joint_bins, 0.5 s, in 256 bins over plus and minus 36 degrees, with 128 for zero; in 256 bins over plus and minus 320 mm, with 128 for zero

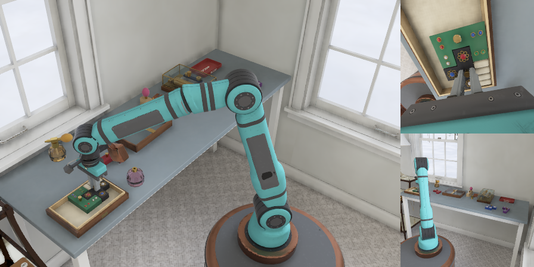R joints -67 12 101 -1 67 133, 330 640 812, 1 0 -100, 91 41 1, 13. Base. Camera -862 846 1956, 70 -38 -61, -46 -89 2

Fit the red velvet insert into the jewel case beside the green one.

128 128 127 128 129 128 57 128 128 128
